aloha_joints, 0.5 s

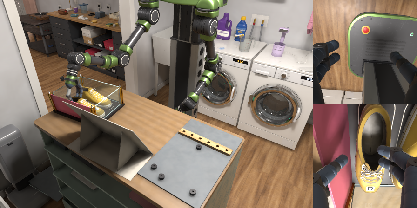R joints 4 46 67 12 -76 161, 772 -250 986, -1 -1 -100, -96 -27 1, 50, tips 0 -37 146, 12 29 147, -12 30 147. L joints -5 -34 95 45 -65 75, 185 141 586, 0 0 -100, 0 -100 0, 83, tips 0 51 145, 12 -49 147, -12 -50 146. Torso joints 598. Base. Camera 1472 860 1748, -67 -49 -55, -59 81 0
[-0.095, -0.588, 1.660, 0.779, -1.138, 1.302, 0.66, 0.000, 0.051, 0.145, 0.012, -0.049, 0.147, -0.012, -0.050, 0.146, 0.073, 0.808, 1.176, 0.217, -1.328, 2.813, 0.39, 0.000, -0.037, 0.146, 0.012, 0.029, 0.147, -0.012, 0.030, 0.147, 0.598, 0.000, 0.000, 0.000]

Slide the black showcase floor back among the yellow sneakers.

[-0.096, -0.590, 1.660, 0.780, -1.136, 1.301, 0.66, 0.000, 0.051, 0.145, 0.012, -0.049, 0.147, -0.012, -0.050, 0.146, 0.076, 0.906, 1.243, 0.210, -1.497, 2.849, 0.33, 0.000, -0.031, 0.146, 0.012, 0.028, 0.147, -0.012, 0.029, 0.147, 0.598, 0.000, 0.000, 0.000]
